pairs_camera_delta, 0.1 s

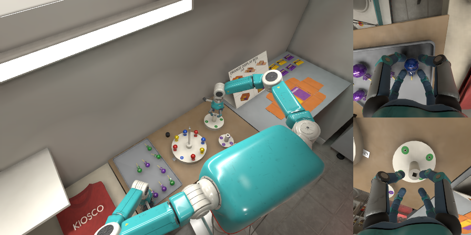R 271 -31 1338, 6 63 78, 91 -35 21, 44, tips 0 -29 123, 29 0 123, 0 29 123, -29 0 123. L -169 468 1090, 2 61 79, -27 77 -58, 39, tips 0 26 123, 26 0 124, 0 -26 123, -25 0 123. Base. Camera 1163, -3 -62 -79

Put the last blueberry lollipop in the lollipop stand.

R: position x=+0 y=+1 z=+2 rotation rx=+0.2 ry=-0.1 rz=+0.1 grip=+1 thumb thumb_x=+0 thumb_y=+0 thumb_z=+0 index index_x=+0 index_y=+0 index_z=+0 middle middle_x=+0 middle_y=+0 middle_z=+0 ring ring_x=+0 ring_y=+0 ring_z=+0 | L: position x=+0 y=+0 z=+0 rotation rx=+0.2 ry=+0.3 rz=-0.2 grip=+1 thumb thumb_x=+0 thumb_y=+1 thumb_z=+0 index index_x=+0 index_y=+0 index_z=+0 middle middle_x=+0 middle_y=+0 middle_z=+0 ring ring_x=+0 ring_y=+0 ring_z=+0 | base forward=+0 left=+0 turn_left=+0.0
